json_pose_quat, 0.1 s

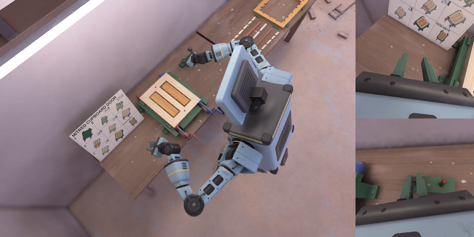R 700 -331 870, 76 1 -65, 1 -100 0, 9. L 538 394 1005, 74 10 -67, 13 -99 0, 34. Base. Camera 180 601 2360, 20 -31 -93, -88 -48 -3
{"right": {"position": [0.700, -0.331, 0.870], "rotation": [0.002, -0.908, -0.007, -0.419], "gripper": 0.009}, "left": {"position": [0.538, 0.394, 1.005], "rotation": [0.026, -0.911, -0.062, -0.407], "gripper": 0.034}, "base": [0.000, 0.000, 0.000]}

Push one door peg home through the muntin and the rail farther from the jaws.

{"right": {"position": [0.700, -0.331, 0.878], "gripper": 0.000}}
